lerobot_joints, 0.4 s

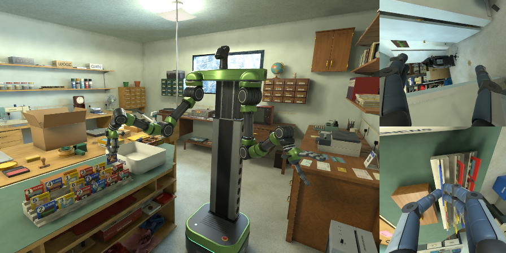R joints 12 44 74 -33 -99 -109, 717 -397 164, 17 8 -98, -1 100 8, 0, tips 0 -9 145, 12 7 146, -12 7 147. L joints 56 0 133 0 -101 -1, 369 637 196, 55 78 -31, -18 -25 -95, 126, tips 0 75 145, 12 -74 147, -12 -74 147. Torso joints 612. Base. Camera 1389 649 587, -80 -56 -22, -57 82 1
{"right_j1.pos": 11.9, "right_j2.pos": 44.2, "right_j3.pos": 74.2, "right_j4.pos": -32.8, "right_j5.pos": -99.1, "right_j6.pos": -109.4, "right_grip.pos": 0, "right_thumb_x.pos": 0.0, "right_thumb_y.pos": -8.6, "right_thumb_z.pos": 144.8, "right_index_x.pos": 11.5, "right_index_y.pos": 7.1, "right_index_z.pos": 146.1, "right_middle_x.pos": -11.5, "right_middle_y.pos": 6.6, "right_middle_z.pos": 146.5, "left_j1.pos": 55.8, "left_j2.pos": -0.1, "left_j3.pos": 132.8, "left_j4.pos": 0.5, "left_j5.pos": -100.7, "left_j6.pos": -0.5, "left_grip.pos": 100, "left_thumb_x.pos": 0.0, "left_thumb_y.pos": 75.2, "left_thumb_z.pos": 145.4, "left_index_x.pos": 11.5, "left_index_y.pos": -74.1, "left_index_z.pos": 146.5, "left_middle_x.pos": -11.5, "left_middle_y.pos": -74.1, "left_middle_z.pos": 146.5, "t1.pos": 611.6, "forward.pos": 0.0, "left.pos": 0.0, "turn_left.pos": 0.0}

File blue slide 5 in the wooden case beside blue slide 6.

{"right_j1.pos": 18.9, "right_j2.pos": 36.8, "right_j3.pos": 93.9, "right_j4.pos": -30.7, "right_j5.pos": -105.8, "right_j6.pos": -120.1, "right_grip.pos": 0, "right_thumb_x.pos": 0.0, "right_thumb_y.pos": 0.3, "right_thumb_z.pos": 140.7, "right_index_x.pos": 11.5, "right_index_y.pos": 0.6, "right_index_z.pos": 143.1, "right_middle_x.pos": -11.5, "right_middle_y.pos": -1.3, "right_middle_z.pos": 143.0, "left_j1.pos": 55.8, "left_j2.pos": -0.1, "left_j3.pos": 132.8, "left_j4.pos": 0.5, "left_j5.pos": -100.7, "left_j6.pos": -0.5, "left_grip.pos": 100, "left_thumb_x.pos": 0.0, "left_thumb_y.pos": 75.2, "left_thumb_z.pos": 145.4, "left_index_x.pos": 11.5, "left_index_y.pos": -74.1, "left_index_z.pos": 146.5, "left_middle_x.pos": -11.5, "left_middle_y.pos": -74.1, "left_middle_z.pos": 146.5, "t1.pos": 611.6, "forward.pos": 0.0, "left.pos": 0.0, "turn_left.pos": 0.0}
